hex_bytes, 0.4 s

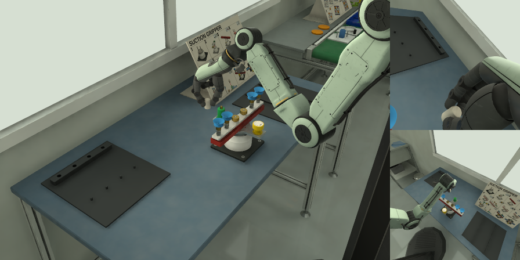R 41 712 1194, 0 100 0, -98 0 21, 12, tips 20 40 148, 30 71 150, 8 72 150, -13 52 68. Base. Camera 916, 0 57 82, 100 1 0

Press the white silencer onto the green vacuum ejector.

52363B8A77FC8019F1FF0800800800800800800800800800800800800800800800
